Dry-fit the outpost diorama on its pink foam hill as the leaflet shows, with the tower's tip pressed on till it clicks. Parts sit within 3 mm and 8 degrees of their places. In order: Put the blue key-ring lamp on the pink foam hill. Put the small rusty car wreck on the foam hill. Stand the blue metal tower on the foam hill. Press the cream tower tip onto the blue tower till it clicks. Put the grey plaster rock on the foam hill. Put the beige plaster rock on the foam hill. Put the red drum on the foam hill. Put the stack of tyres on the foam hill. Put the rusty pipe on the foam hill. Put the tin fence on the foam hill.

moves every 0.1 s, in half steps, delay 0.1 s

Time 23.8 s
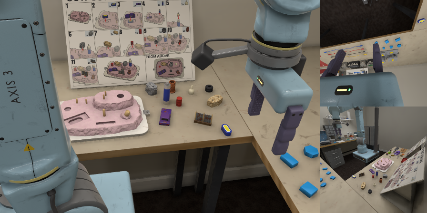C538 R537581350500600500482500598072e463510324

hold
R498506515500492500500
R495514536500478500500
R493518552500470500500
R494518555500466500500
R494518555500466500500
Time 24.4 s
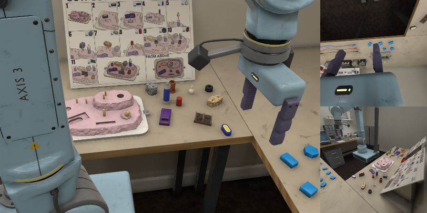C538 R536584358500600500466500594072e464510326

R494518555500466500500
R493520553500468500500
R493522553500468500500
R492520556502468499500
R491518554502468499500
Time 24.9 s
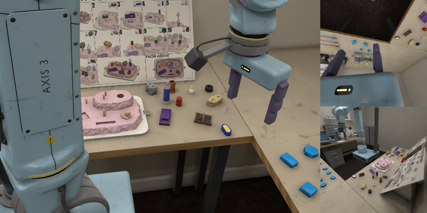C538 R535590373500600500438500579072e470510331

R493518553500468500500
R494520557500468500500
R492520558500468500500
R491518554500468500500
R485522552500466500500
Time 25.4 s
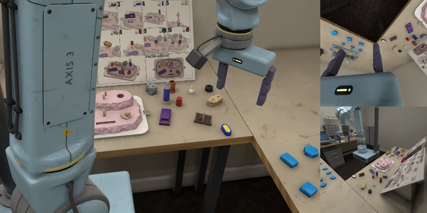C538 R533595388500600500417500556072e476511338

R475530546502466499500
R469532541502468499500
R469532541500468500500
R470532543500468500500
R472530543500468500500
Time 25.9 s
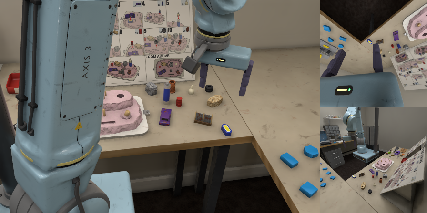C538 R526603400500600500404500528072e480512345

R472530543500468500500
R472530543502468499500
R470532543502468499500
R469530541500468500500
R472532543500468500500
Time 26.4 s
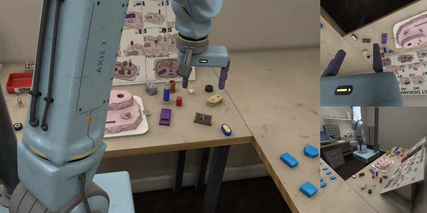C538 R518612412500600500400500497072e484514352

R470530543500468500500
R469532541500468500500
R469532541500466500500
R479524530500476500500
R491510513
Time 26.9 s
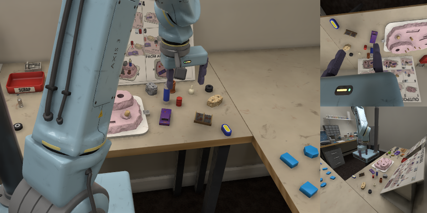C538 R510620423500600499406500467072e488518362

R499502502502498499500
hold
R500500500
R483500521505500503500
R457500557512500505500
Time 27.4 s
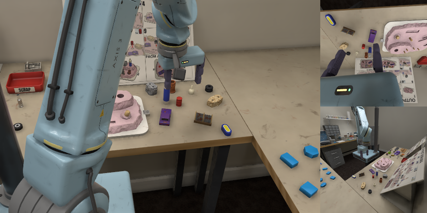C538 R509621425500600501406500465072e488519364

R440502580517498508500
R437502583519498508500
R437498583519500508500
R434498586519500508500e485514537
R435498583519498508500
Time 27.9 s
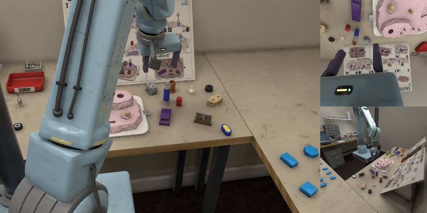C538 R493621446493599516407500464072e488522371

R437498583520498507500
R439498582520500507500
R437500583519500508500
R437498585519500508500
R439498584519500508500
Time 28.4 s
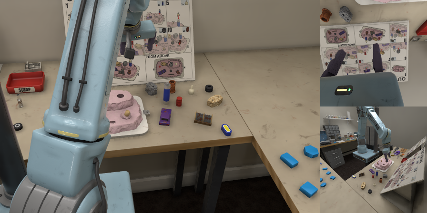C538 R475620469487594532407500463072e484527382

R439498582520498507500
R435502585520498507500
R452502562514500507500
R478500528
R499498504
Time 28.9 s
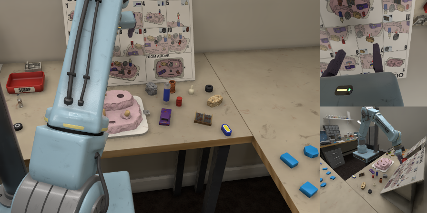C538 R461620488481587546407500462072e480535394

R502500499502500499500
hold
hold
R521508501496500499500
R550522501489500497500
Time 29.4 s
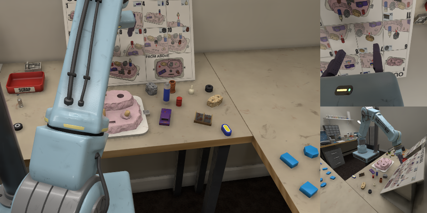C538 R461620488481587546407500462072e480535394

R571530504486500493500
R572530506486500493500
R571532504484500494500
R576532505484500494500
R573530504486500493500
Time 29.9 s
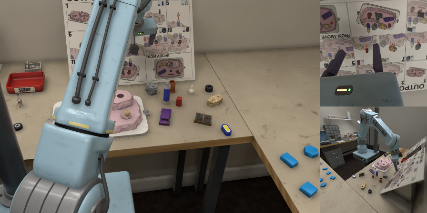C538 R480628489486593534407500462072e487542399

R574528499486500493500
R574528499484500494500
R577528503484500494500
R556522502488500495500
R525510500
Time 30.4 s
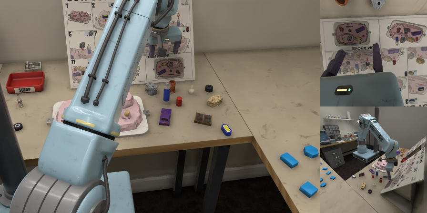C538 R500636490491598520408500462072e494551405

R504500499499500498500
hold
R500500500500500500478
R509496487498500499500
R526492466496502499500
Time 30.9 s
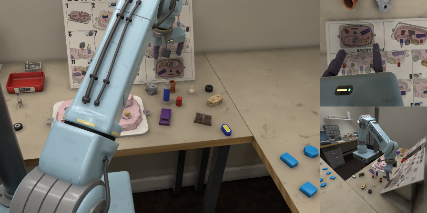C538 R502637489492598519408500462065e495553406

R537488451495502497500
R538486447495502497484
R543492443493502498500
R556502436493502498500
R564508427493502498500
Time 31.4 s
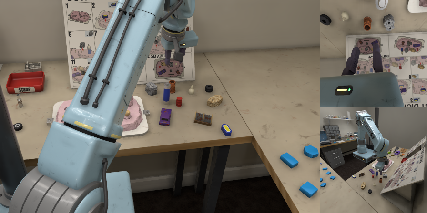C538 R512634475495599514407500464034e499546399

R563512424493502498500
R563512424493502498500
R561510426493502498500e519484470
R561508426493504498500
R557512427493502498500
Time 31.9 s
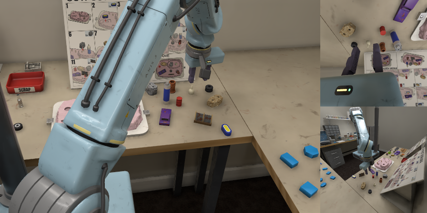C538 R529637455497600508406500466034e506540389

R560512422491502498500
R562508422491502498500
R561508424493502498500
R563510424493502498500
R545508445495502497500
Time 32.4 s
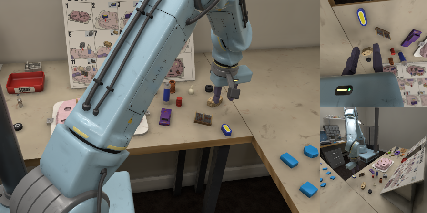C538 R546640434499600502405500468034e512537380

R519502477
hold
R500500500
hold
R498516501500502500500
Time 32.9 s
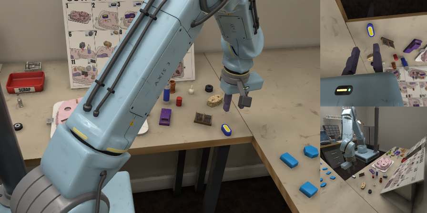C538 R550640429500600500405500468034e515537377

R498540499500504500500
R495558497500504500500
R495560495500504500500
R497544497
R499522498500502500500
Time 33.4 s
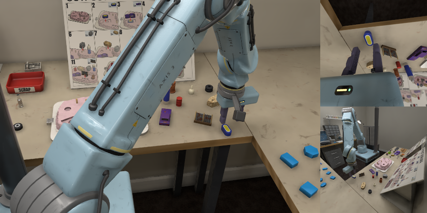C538 R549652428500600500404500471034e517541381

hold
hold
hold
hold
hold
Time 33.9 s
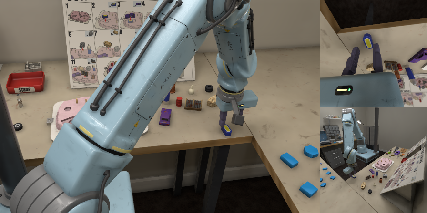C538 R549654428500600500404500472034e518543381

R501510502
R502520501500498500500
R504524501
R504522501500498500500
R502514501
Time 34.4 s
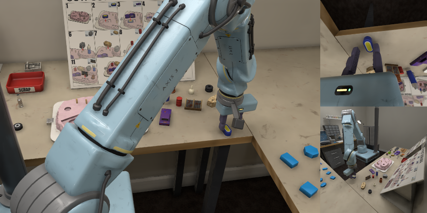C538 R549658428500600500404500471034e520545383

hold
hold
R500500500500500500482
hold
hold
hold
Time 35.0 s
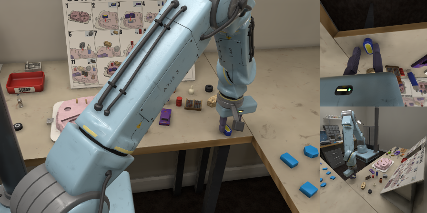C538 R550659428500600500404500471026e520546384

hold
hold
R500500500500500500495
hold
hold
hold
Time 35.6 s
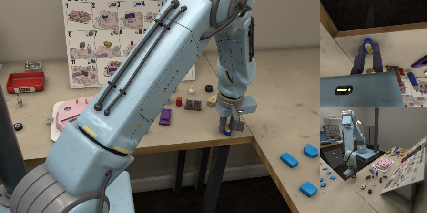C538 R550659428500600500404500471019e520546384

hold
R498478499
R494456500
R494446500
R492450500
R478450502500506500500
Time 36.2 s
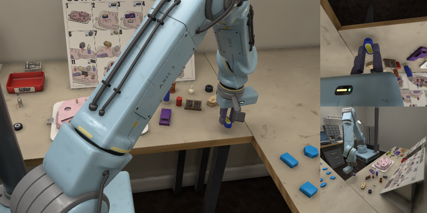C538 R549650428500600500404500471019e518542381

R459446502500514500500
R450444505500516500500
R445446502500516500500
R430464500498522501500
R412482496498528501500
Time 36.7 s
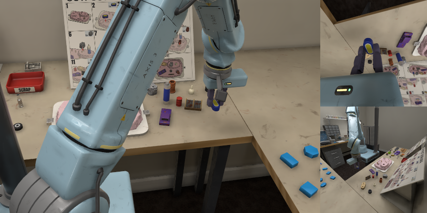C538 R537636429501600501401501483019e507532376

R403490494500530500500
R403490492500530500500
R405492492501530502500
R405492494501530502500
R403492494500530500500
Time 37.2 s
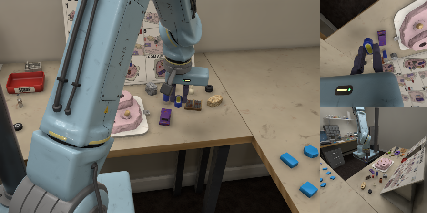C538 R511633427500600500401500512019e491524374

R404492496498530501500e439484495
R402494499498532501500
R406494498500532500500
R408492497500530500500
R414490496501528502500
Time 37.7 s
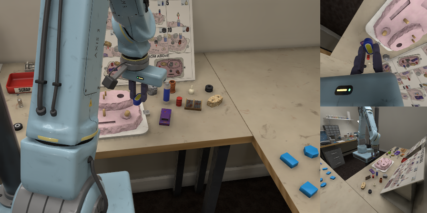C538 R485631426501600500408500540019e475520373

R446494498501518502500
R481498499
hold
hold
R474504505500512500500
